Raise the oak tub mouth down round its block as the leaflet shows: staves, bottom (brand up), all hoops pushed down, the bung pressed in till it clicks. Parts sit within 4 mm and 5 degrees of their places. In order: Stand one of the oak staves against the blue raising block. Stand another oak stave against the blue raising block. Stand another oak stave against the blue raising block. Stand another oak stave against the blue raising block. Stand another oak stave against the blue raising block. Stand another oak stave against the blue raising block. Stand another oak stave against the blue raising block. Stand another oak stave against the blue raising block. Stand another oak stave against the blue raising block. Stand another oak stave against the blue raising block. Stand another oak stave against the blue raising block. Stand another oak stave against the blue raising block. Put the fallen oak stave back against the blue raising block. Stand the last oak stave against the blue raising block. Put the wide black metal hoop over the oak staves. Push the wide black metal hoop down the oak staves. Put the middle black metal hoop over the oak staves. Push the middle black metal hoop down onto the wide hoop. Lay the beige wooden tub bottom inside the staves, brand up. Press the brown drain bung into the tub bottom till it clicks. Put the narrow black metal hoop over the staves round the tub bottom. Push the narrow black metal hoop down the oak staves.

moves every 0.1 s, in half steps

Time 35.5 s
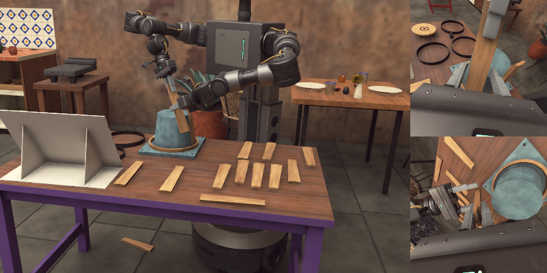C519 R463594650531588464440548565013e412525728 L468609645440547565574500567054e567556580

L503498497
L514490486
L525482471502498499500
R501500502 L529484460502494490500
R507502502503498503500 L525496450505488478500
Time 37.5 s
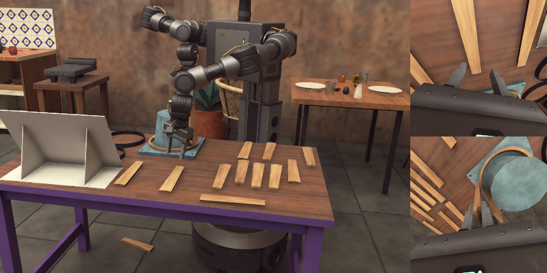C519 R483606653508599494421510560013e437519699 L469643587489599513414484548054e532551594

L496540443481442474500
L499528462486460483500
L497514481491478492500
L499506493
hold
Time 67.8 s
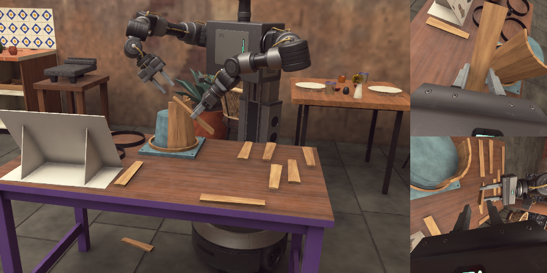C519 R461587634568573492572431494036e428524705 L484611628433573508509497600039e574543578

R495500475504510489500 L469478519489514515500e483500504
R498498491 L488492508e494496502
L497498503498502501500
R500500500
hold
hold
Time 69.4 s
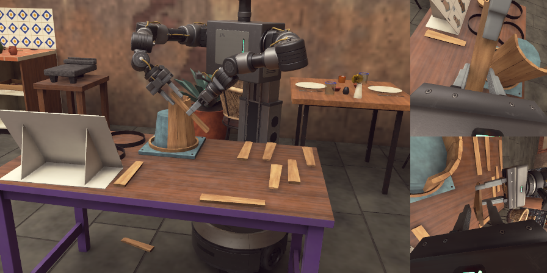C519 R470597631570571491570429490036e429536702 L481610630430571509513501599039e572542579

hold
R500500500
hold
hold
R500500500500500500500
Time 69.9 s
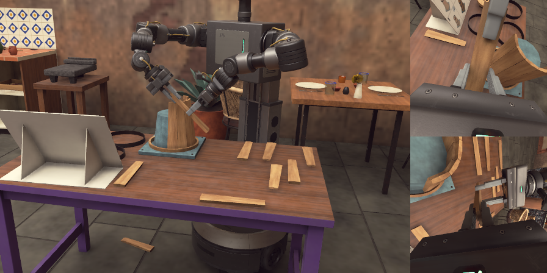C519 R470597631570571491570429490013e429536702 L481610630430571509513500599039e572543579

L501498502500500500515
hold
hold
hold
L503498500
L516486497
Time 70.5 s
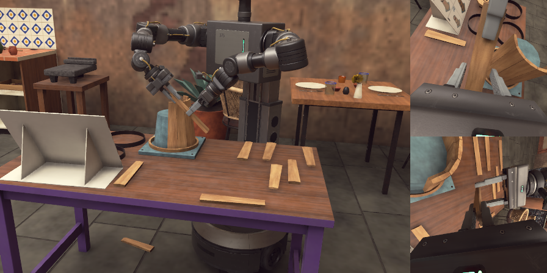C519 R470598631570571491570429490013e430536702 L481609630430571509513500599054e572542579

L532472494502498499500
L551474488506494495500
R510498505498498501500 L566488478511486488500
R536496517494490508500e488492513 L582520464519476479500
R564492532489482515500e484488519 L592546453526466472500
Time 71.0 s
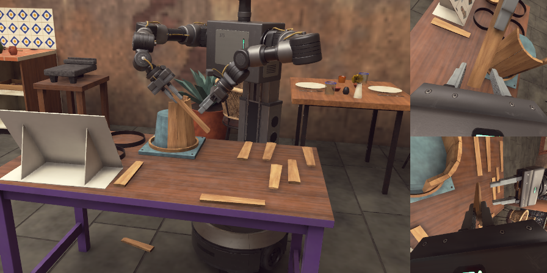C519 R473597632569572492572431494013e428535703 L496607625435576508503492600054e585537578

R591484551483470523500e487476516 L601560449528458468500
R605480568478460529500 L604562446527454467500
R596478581476454534500 L606564446524452466500
R571478587480450532500 L606564446521452466500
R542478590483448530500 L604562446520450468500e553508510
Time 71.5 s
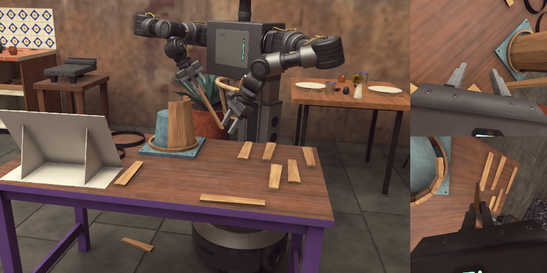C519 R496593650549587497583455533013e428526705 L523623611457590506458475587054e605540580

R518478592485446531500 L605562445517448467500e549504514
R489478596489446530500 L602560444512448468500
R465478601492444531500e505424530 L604560446510448468500
R436476604496444529500e493426548 L605560445507446468500
R412482604499446530500e484436558 L602558447505446469500
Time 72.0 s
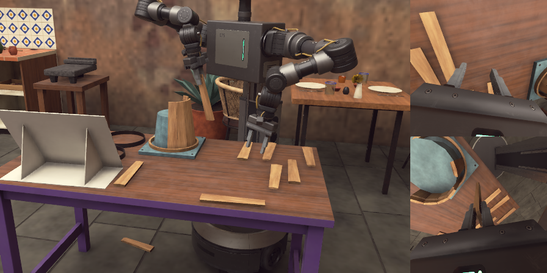C519 R492587675522598505564482574013e430507711 L551639596482598502417484553054e616543583

R403504596502450524500e474462559 L593552452502452472500
R409534578503460519500e479474549 L578544459499460474500
R435572550503474513500e485510516 L550528473499474483500
R465594524e486552483 L525514484498486491500
R489580509503496503500e489558472 L510506494
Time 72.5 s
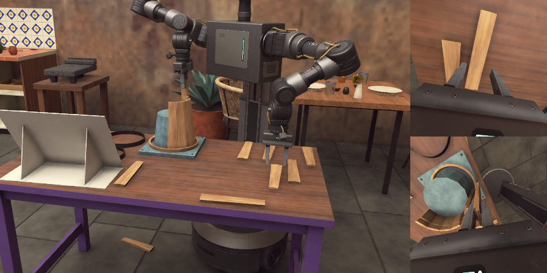C519 R474597692505599509541490590013e424507719 L567649587499600501403499525054e619545584

R496548501e499534480
R500520500e498516491
R501504502
hold
hold
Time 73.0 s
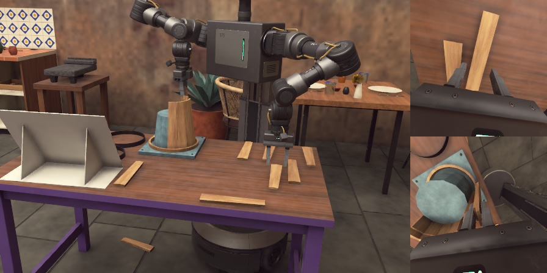C519 R473606693504599510541489591013e424511716 L568649587500600500403500524054e618545584

R499502498 L499504498
R498504494 L499510498
R495508488 L500522500
R490514482 L500534500
R489518478502500499500 L500544500
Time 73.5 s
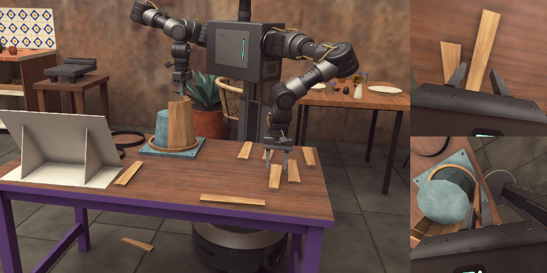C519 R473607691504599510541489591013e424513715 L568653586500600500403500524054e617547583

R489518478 L499548498
R491516484 L497540500498500501500
R495516491 L499526498
R499518496 L500512500
R499522498
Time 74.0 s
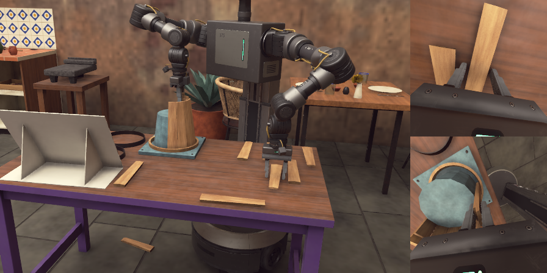C519 R470612686504599511541488591013e424518713 L568663586500600500403500524054e613551583

R499518498
R499512498 L498500501
hold
R500504500499500498513 L500500500500500500460
L500500500500500500460
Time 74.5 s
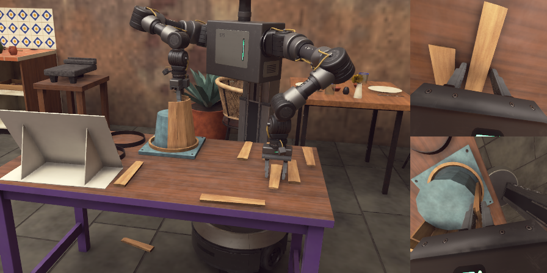C519 R470615686505599511541488591013e423520713 L568663586500600500403500524054e613552583

L500500500500500500460
L500500500500500500460
R501498502 L500498500500500500490
L500498500500500500490
L498496501500500500490
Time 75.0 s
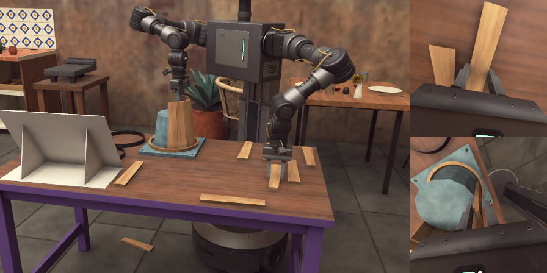C519 R470615686505599511541488591026e423520713 L568663586500600500403500524039e613552583

L498480501
R500496500 L497460503501502502500
R500480500 L489438509504510502500
R499458498 L477426519508522503500
R497420497e511430522 L455434533516542510500
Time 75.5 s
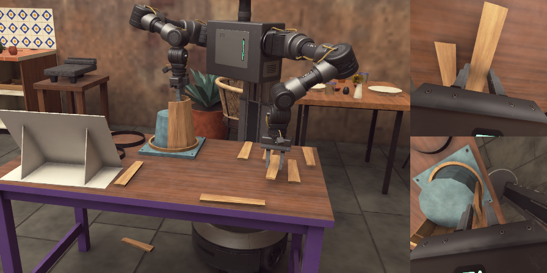C519 R470611686505599510541488591026e423517714 L565651588498600502405497532039e617547583

R498392494 L437452546523560515500
R501386486496494498500 L426460552524570519500
R506402479492488497500 L423460555524572525500
R512436471486482496500 L423460558522570529500
R520468465482476494500 L421460559521570534500e463488490
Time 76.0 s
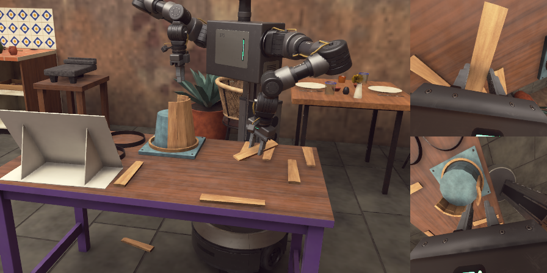C519 R471586681506600505533493594026e426499722 L547639602488596526442472577039e609544581

R523488459479472494500 L422458556520568538500
R522494458478470495500 L422458553518566540500
R523494459476470497500 L422458556516566544500
R524494461475472498510 L422458556515562548500
R524494461476472499500 L423456555513560552500
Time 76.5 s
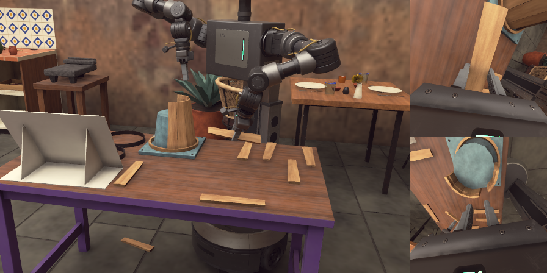C519 R477584671511599487508512599026e426499721 L526628616478583551510450586039e598543579

R523494459476472499500 L423456555511558553500
R523494459474472501500 L423456555511556556500e454504495
R523494459473472502500e502506496 L422456553509552560500e455506496
R522494461474472504500 L422454553508548564500e458514497
R523492459474474504500 L425454554509546566500e457520502
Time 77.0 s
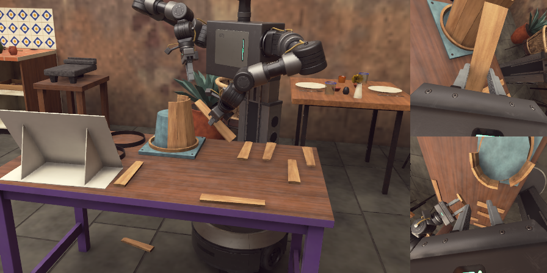C519 R483582660515594468482534592036e427501719 L506617631470564571572467561039e586545578

R521496463477476504500 L434460549508538562500e457520499
R518494469478480505500 L440464541504530554500e462516501
R513496478485486505500 L459476529501520538500
R508498491491492502500 L477486517503510521500
R503498497 L492494506502502509500
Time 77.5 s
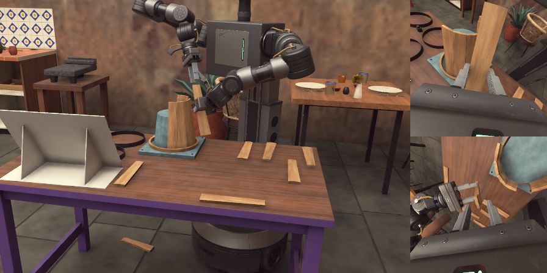C519 R487581653518588457467547582036e427504717 L493609640466548581592499539039e578548578

hold
L500500500500500500500
R500500500
hold
R502504499
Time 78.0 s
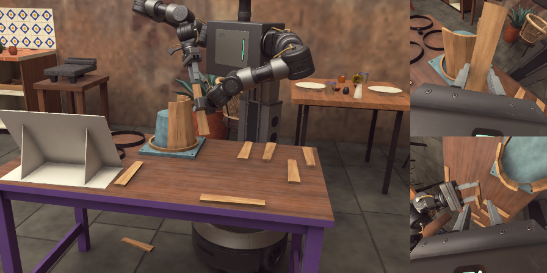C519 R488581653518588456466547582036e426504717 L493609640466547581592500539039e578549578

R503512495
R505528488
R509542479500498500500
R508548475
R509546477
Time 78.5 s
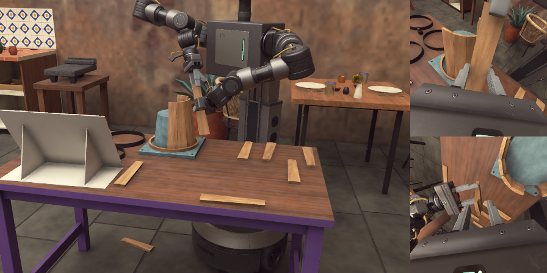C519 R489589649519588457466547581036e427511712 L493609640466547581592500539039e578549578

R506534482
R503518492
R502506499
R500500500498500501464
R500500500
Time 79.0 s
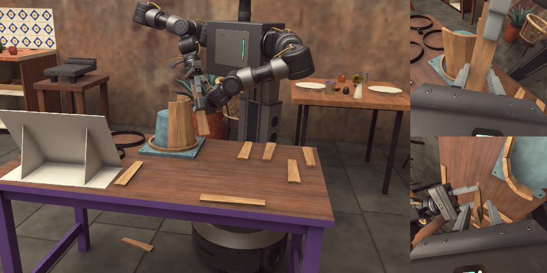C519 R490594646518588456466547581036e428515709 L493609640466547581592500539039e578549578

R500500500500500500500
hold
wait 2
L500500500500500500515
hold
hold
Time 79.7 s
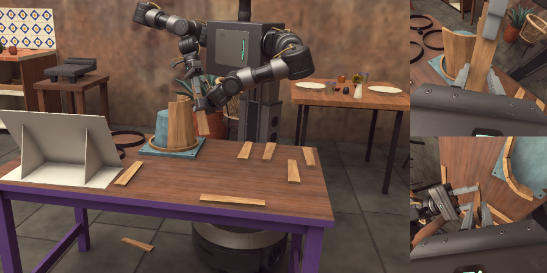C519 R490594646518588456466547581013e428515709 L493609640466547582592500539039e578549578

hold
hold
hold
L502498499
L508490485
L515482469
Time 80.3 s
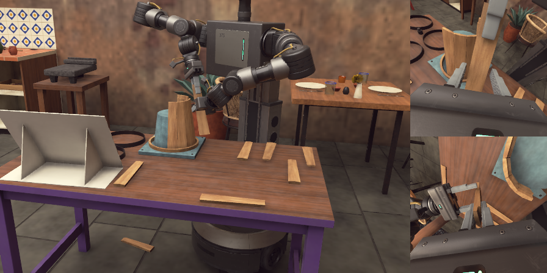C519 R490594646518588457466547581013e428515709 L493608639466547581592500539054e579548578

L529482457501496492500
R497498500500502500500 L544490452502490477500
R482494500506510498500 L564510458503482458500
R463488500513522497500 L579530467506474442500
R436482499523538496500 L589544472505466432500
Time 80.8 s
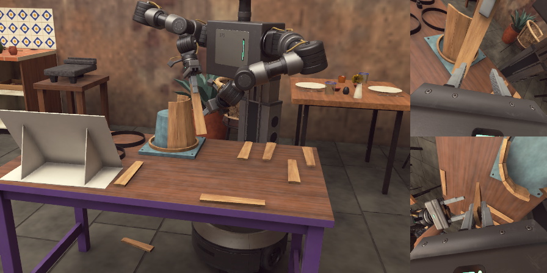C519 R486593646516590459473544586013e428513710 L507609628469554579583475550054e590544578

R412476496531552497500e509460511 L594548472504462428500
R398470495533560498500 L596546471504458428500
R394472496533564501500 L596546468502456428500
R398486497529562504500 L598546467500454429500e543490508
R412508499525556508500e529484478 L596546468497454432500
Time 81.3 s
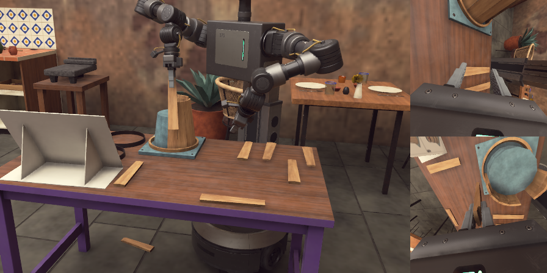C519 R461587645502598482522517596013e431505710 L532621620480568570527435571054e603543579

R439550499516540507500e522506473 L596546468495450433500
R466582497508522506500e506536474 L596546468494448437500
R486586499e495550478 L596546468492446438500
R496570501e493544485 L596544468489446438500
R501538502 L595544469486444441500
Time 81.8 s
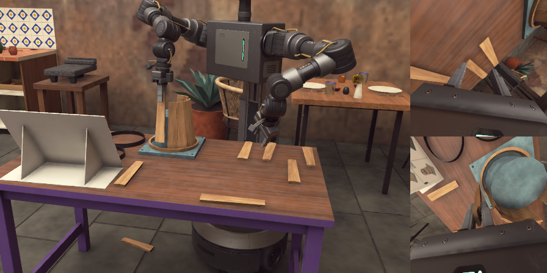C519 R452604645495599490541511591013e433513704 L557633611492580559454444569054e615543583

R500514503500500500500 L596544468486442444500
L598544470484440448500
L596546468482438447500
L588540470481444453500
R500500500 L574534473483450462500
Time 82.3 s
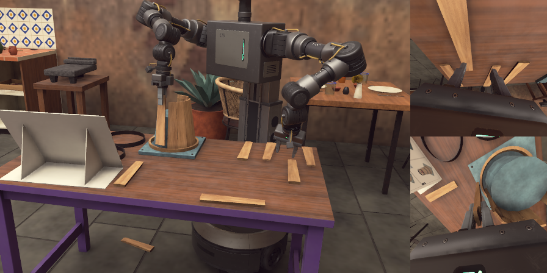C519 R452606645495599490541511591013e433514704 L582645603504589546407487534054e626546587

L550522481489466475500
L526512491494482487500
L510504497496494495500
hold
hold
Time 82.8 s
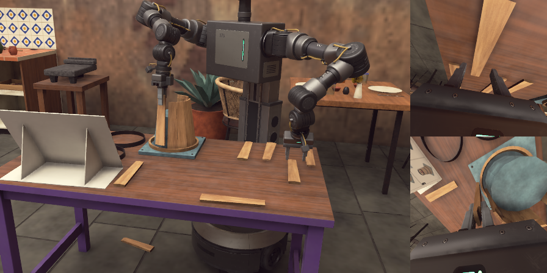C519 R452606645495599490541511591013e433514704 L590648600507591542402500518054e629547589

hold
R501502504 L497516503
R505506509 L494534505499500498500
R507512518 L497548505
R511518525 L497550503
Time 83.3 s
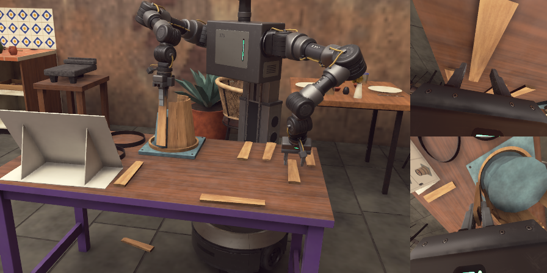C519 R453608647495599490541511591013e432515705 L589656601508591541402501518054e626549587

R512520527 L500544503
R510518521 L500532500
R506522513498500501500 L502518499
R504524507 L500506500
R501520504
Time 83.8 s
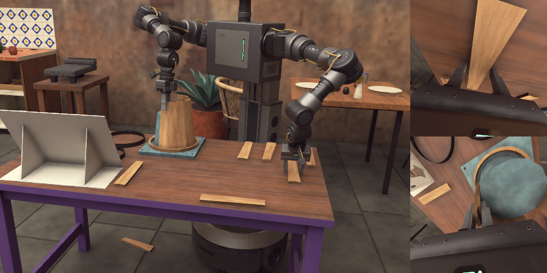C519 R455614651494599490541512591013e430518706 L589662601508591541402501518054e622552586

R500514500
R500508500
R500502500500500500513 L500500500500500500460
L500500500500500500460
L498500501500500500460
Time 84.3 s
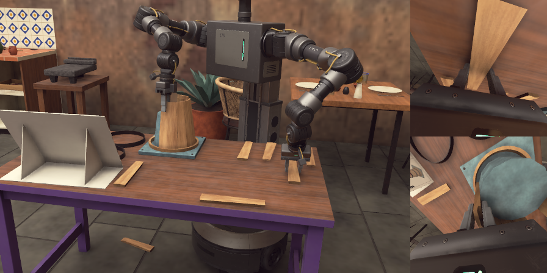C519 R455615651494599490541512591024e429520705 L589662601508591541402500518040e622552586

L498500501500500500460
R501496502 L500496500
R501482502 L500480500
R501458502 L497462503
R502416506e504436523 L485440507503496503500
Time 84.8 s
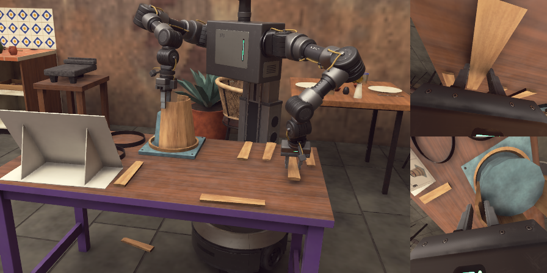C519 R455609651495599490541512591026e429517706 L588656601508591541402500518039e624551587

R503382510499498498500e510414531 L470428515505488506500
R509378508499490498500 L440434528510476512500
R515400503499480496500 L415450539516466518500
R520440496499464493500 L394458545522458523500
R525476492498452491500 L387458546524456525500
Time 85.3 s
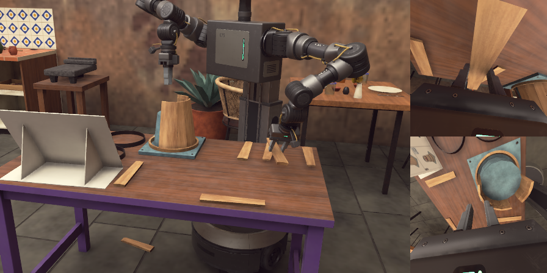C519 R459585652500599488523512597026e431500714 L568642610482584551402486489039e630547589

R529494491494446490500 L384454546526456525500
R532494491492444488510 L383452547529456525500
R530494493491444489500 L384452549532458522500
R530496493489444491500e492502509 L386450548534458524500
R532496491487444490500 L386450545536460524500
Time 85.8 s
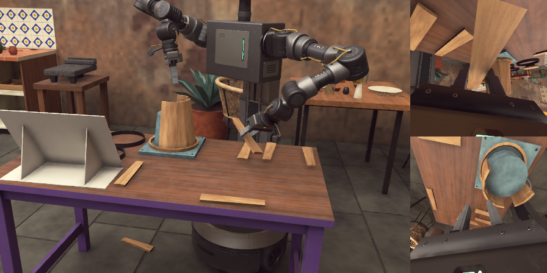C519 R467583650517597484474520594036e429501716 L538629622446562557418476449039e630550589

R532494491484444490500 L386450545538462523500e471524488
R532494491482446491500 L387450543538464523500e460528484
R530494493481446493500 L386448545541466523500
R530494493479446491500 L389448545542468525500
R532494491478448493500 L393450541542470525500
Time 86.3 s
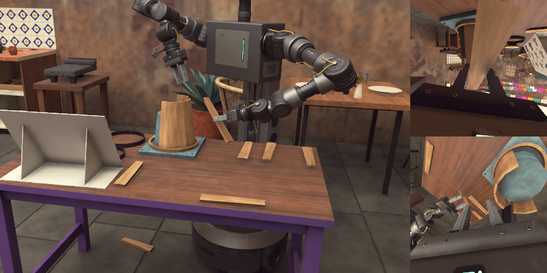C519 R475582648531593481438536570036e427503717 L511617633423532555439484422039e618559585

R529494491478452493500 L402454536541474523500
R526494494479460494500 L415460533537480519500
R516496497486474496500 L443474522524486513500
R507498499493486498500 L468486512514492507500
R504498499497494500500 L488494505505496503500
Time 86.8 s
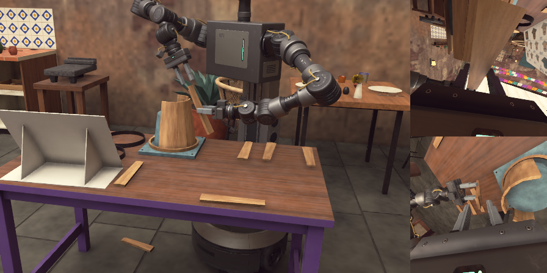C519 R480581646542588479422547541036e425506718 L493608640412506547453500412039e605573585

hold
hold
hold
R500504500
R504512499
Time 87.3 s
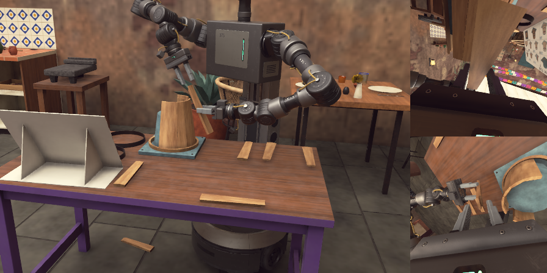C519 R480581646542588479421547541036e425506718 L493608640412506546454500411039e605573585

R513528494e502512487
R520544493499500498500e504520480
R523550491e503530476
R521546490
R515534493
